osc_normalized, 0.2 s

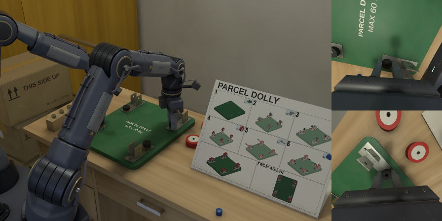R 578 -206 795, 0 0 -100, -60 -80 0, 25. L 439 20 795, 0 0 -100, -99 -13 0, 26. Base. Camera -411 -912 1550, 70 52 -50, 59 -81 -2

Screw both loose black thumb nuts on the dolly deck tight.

[-0.005, 0.002, 0.000, 0.004, 0.010, -0.538, 0.61, 0.000, 0.000, 0.000, 0.000, 0.000, -0.536, 0.63, 0.000, 0.000, 0.000]
